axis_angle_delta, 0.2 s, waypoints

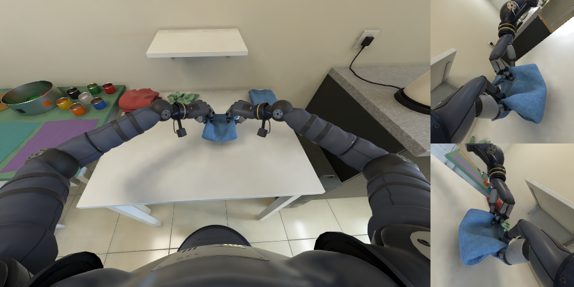R 589 -106 95, 34 29 -89, 42 80 42, 2, tips 16 35 125, 22 53 126, 8 52 127, -12 48 122, -28 49 109. L 595 -7 95, 31 -31 -90, -32 86 -40, 0, tips 15 -40 125, 21 -54 127, 5 -54 126, -13 -48 122, -27 -49 109. Base. Camera 125 -5 551, 60 -4 -80, -7 -100 0

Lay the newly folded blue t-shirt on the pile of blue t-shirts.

right position: -0.1 -1.2 2.2; rotation: -0.07 -1.00 0.00 3.5; gripper: 0.0; thumb: 0.4 4.0 -2.1; index: -0.3 -2.3 -1.1; middle: -0.3 -1.5 -0.8; ring: 0.0 -0.2 -0.1; little: 0.0 0.0 0.0
left position: -0.1 -1.0 2.3; rotation: -0.07 -0.99 0.14 3.5; thumb: 0.6 -3.9 -2.1; index: -0.2 2.4 -1.1; middle: 0.0 1.2 -0.6; ring: 0.0 0.0 0.0; little: 0.0 0.0 0.0
base: 0.0 0.0 0.0
